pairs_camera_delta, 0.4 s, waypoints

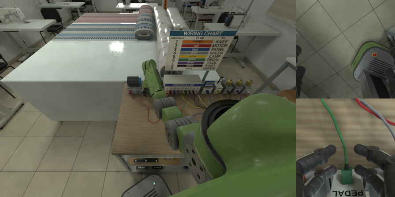R 3 -35 909, -2 66 75, -100 -2 -1, 25, tips 19 -21 146, 18 20 147, -18 22 147, -18 -22 147. L -566 522 468, 0 65 76, 61 -60 51, 126, tips 18 74 147, 18 -74 147, -18 -74 147, -18 74 147. Base. Head -30 50. Camera 721, 0 -65 -76

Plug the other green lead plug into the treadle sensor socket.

R: position x=+0 y=-8 z=-13 rotation rx=+0.0 ry=+0.0 rz=+0.0 grip=+1 thumb thumb_x=+0 thumb_y=+0 thumb_z=+1 index index_x=+0 index_y=+1 index_z=+0 middle middle_x=+0 middle_y=-1 middle_z=+0 ring ring_x=+0 ring_y=+2 ring_z=+0 | L: position x=+0 y=+0 z=+0 | base forward=+0 left=+0 turn_left=+0.0
